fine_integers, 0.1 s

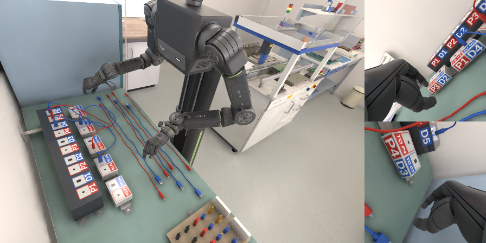R 363 -379 79, 0 -53 -85, 100 -1 1, 13, tips 13 22 105, 13 57 105, 5 37 62, -8 34 55, -18 33 50. L 312 187 86, 48 27 -83, -85 -10 -52, 13, tips 13 -22 104, 13 -57 105, 6 -37 62, -8 -34 55, -18 -33 50. Base. Camera 611 612 743, -56 -53 -64, -77 61 18
36271,-37865,7949,19158,18921,-5429,1268,1265,2166,10459,1300,5692,10500,514,3696,6199,-813,3409,5541,-1794,3309,4978,31191,18684,8619,-19793,16578,-2833,1266,1264,-2171,10435,1284,-5744,10506,553,-3651,6186,-809,-3403,5516,-1781,-3284,4966,0,0,0

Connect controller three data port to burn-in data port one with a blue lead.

34129,-38026,6743,18516,18303,-6302,1269,1253,2174,10459,1311,5645,10518,506,3707,6220,-817,3412,5493,-1782,3304,4944,30538,21122,7204,-19477,16416,210,1255,1286,-2115,10442,1290,-5736,10506,549,-3659,6205,-813,-3408,5475,-1760,-3291,4906,1,1,0
